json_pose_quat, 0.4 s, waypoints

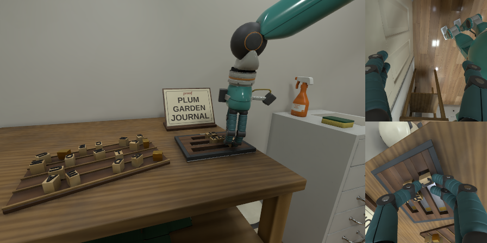R 353 -445 40, 14 -10 -99, -60 78 -16, 15, tips 0 -16 145, 12 17 147, -12 15 146. L 193 339 275, 1 0 -100, -50 -87 -1, 126, tips 0 75 145, 12 -74 147, -12 -74 147. Base. Head -46 16. Camera 169 -67 200, 67 -69 -27, -72 -70 0
{"right": {"position": [0.353, -0.445, 0.040], "rotation": [0.049, -0.321, 0.943, -0.068], "gripper": 0.015, "thumb": [0.000, -0.016, 0.145], "index": [0.012, 0.017, 0.147], "middle": [-0.012, 0.015, 0.146]}, "left": {"position": [0.193, 0.339, 0.275], "rotation": [0.003, -0.966, 0.260, -0.003], "gripper": 0.126, "thumb": [0.000, 0.075, 0.145], "index": [0.012, -0.074, 0.147], "middle": [-0.012, -0.074, 0.147]}, "base": [0.000, 0.000, 0.000], "head": [-0.799, 0.276]}

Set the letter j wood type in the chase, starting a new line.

{"right": {"position": [0.353, -0.449, 0.039], "rotation": [0.007, -0.322, 0.946, -0.022], "gripper": 0.001, "thumb": [0.000, -0.012, 0.144], "index": [0.012, 0.011, 0.145]}, "left": {"position": [0.194, 0.339, 0.275]}}
